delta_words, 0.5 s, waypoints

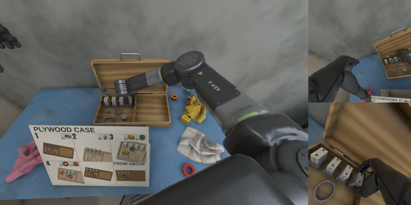R -155 578 504, 0 100 1, -1 -1 100, 46, tips 15 16 124, 23 77 126, 7 78 126, -10 40 66, -21 39 59. L -352 154 274, 0 100 0, 37 0 -93, 96, tips 15 12 123, 21 -106 124, 4 -106 125, -13 -107 122, -28 -104 102. Base. Head -22 50. Camera 649, 0 77 63, 100 -1 0

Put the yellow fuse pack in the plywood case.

R right 30 up 50 near 12 cw 1 close 5t500502500i500498500m500498500r499500500l500499500 L right 0 B500500500
